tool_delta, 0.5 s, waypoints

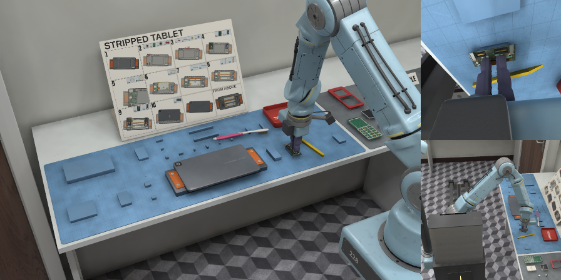R 230 856 1100, 0 100 0, -39 0 92, 8. Base. Camera 877, -1 60 80, 100 2 0

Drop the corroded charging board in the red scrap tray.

R497506475500500500498 B500500500
